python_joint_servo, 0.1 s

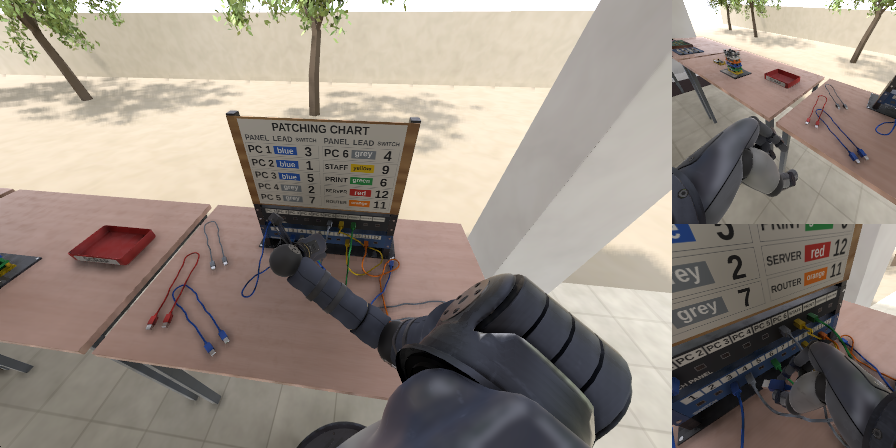R joints 15 11 -18 108 -36 -100 118, 555 -298 938, 65 -10 -75, -15 -99 0, 5, tips 14 31 125, 16 57 126, 6 45 63, -10 43 55, -22 42 51. L joints -18 49 23 119 77 -60 28, 445 334 993, 9 -63 -77, -99 -14 0, 17, tips 15 -24 124, 15 -69 126, 6 -44 74, -10 -41 66, -21 -39 60. Torso joints 754. Base. Head -40 42. Camera 114 -54 1473, 57 -48 -67, -64 -77 0
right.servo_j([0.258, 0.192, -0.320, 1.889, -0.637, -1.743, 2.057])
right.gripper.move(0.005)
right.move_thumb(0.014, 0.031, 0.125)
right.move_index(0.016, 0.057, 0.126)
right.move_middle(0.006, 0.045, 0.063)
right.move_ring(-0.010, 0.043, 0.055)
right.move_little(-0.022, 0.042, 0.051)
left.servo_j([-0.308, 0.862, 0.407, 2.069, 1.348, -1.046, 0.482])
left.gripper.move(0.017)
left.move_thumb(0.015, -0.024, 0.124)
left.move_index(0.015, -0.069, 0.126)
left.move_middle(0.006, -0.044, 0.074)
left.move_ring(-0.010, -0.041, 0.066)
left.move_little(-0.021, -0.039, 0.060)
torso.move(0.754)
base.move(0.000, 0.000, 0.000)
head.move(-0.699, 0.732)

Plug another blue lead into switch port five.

right.servo_j([0.320, 0.129, -0.321, 1.740, -0.728, -1.800, 2.169])
right.gripper.move(0.000)
right.move_thumb(0.016, 0.043, 0.122)
right.move_index(0.018, 0.046, 0.122)
left.servo_j([-0.307, 0.862, 0.407, 2.067, 1.350, -1.046, 0.480])
left.move_ring(-0.010, -0.040, 0.065)
